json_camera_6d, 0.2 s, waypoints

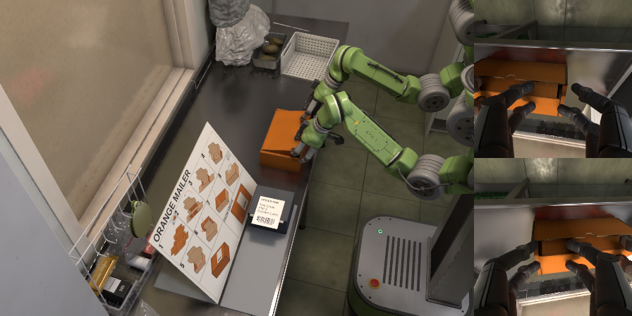R 248 -149 1576, -38 61 69, -25 65 -72, 44, tips 18 -31 146, 18 29 146, -18 28 146, -18 -29 145. L 202 -30 1474, -31 43 85, -31 80 -52, 57, tips 18 36 146, 18 -37 147, -18 -37 147, -18 15 141. Base. Camera 1998, -5 -66 -75
{"right": {"position": [0.248, -0.149, 1.576], "rotation": [0.888, 0.451, 0.095, -0.254, 0.650, -0.716], "gripper": 0.044, "thumb": [0.018, -0.031, 0.146], "index": [0.018, 0.029, 0.146], "middle": [-0.018, 0.028, 0.146], "ring": [-0.018, -0.029, 0.145]}, "left": {"position": [0.202, -0.030, 1.474], "rotation": [0.900, 0.421, 0.114, -0.306, 0.796, -0.521], "gripper": 0.057, "thumb": [0.018, 0.036, 0.146], "index": [0.018, -0.037, 0.147], "middle": [-0.018, -0.037, 0.147], "ring": [-0.018, 0.015, 0.141]}, "base": [0.000, 0.000, 0.000]}

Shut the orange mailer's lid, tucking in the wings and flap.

{"right": {"position": [0.251, -0.149, 1.583], "rotation": [0.943, 0.329, -0.049, -0.277, 0.697, -0.661], "gripper": 0.055, "thumb": [0.018, -0.036, 0.146], "index": [0.018, 0.036, 0.146], "middle": [-0.018, 0.038, 0.147], "ring": [-0.018, -0.036, 0.146]}, "left": {"position": [0.202, -0.023, 1.476], "rotation": [0.949, 0.313, -0.043, -0.279, 0.765, -0.581], "gripper": 0.057, "thumb": [0.018, 0.036, 0.146], "index": [0.018, -0.037, 0.146], "middle": [-0.018, -0.033, 0.147], "ring": [-0.018, 0.029, 0.145]}, "base": [0.000, 0.000, 0.000]}
